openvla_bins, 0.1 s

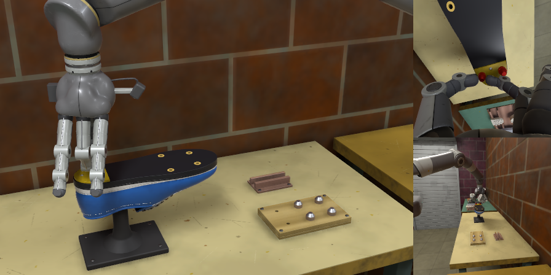R -208 45 994, 1 91 41, 0 41 -91, 13, tips 0 -19 158, 30 124 158, 0 17 160, -30 124 158. Base. Camera 626, -1 -91 -41

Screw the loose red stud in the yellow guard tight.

128 128 128 128 128 128 22 128 128 128 128 128 128 128 128 128 128 129 127 128 128 128
